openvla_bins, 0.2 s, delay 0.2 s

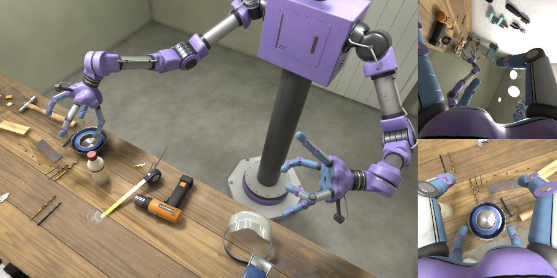R -532 -61 1233, -50 80 34, -1 -40 91, 170, tips 0 -97 179, 95 0 179, 1 92 179, -93 -1 179. L 222 112 900, -100 -2 4, -4 55 -84, 59, tips 0 40 171, 146 0 157, 0 -39 171, -145 0 159. Camera 1070, 2 -64 -76

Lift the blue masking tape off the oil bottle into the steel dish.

138 107 116 128 128 128 223 128 128 128 128 128 128 128 128 128 128 128 128 128 128 128 128 128 128 77 128 128 128 128 128 128 128 128 128 128 128 128
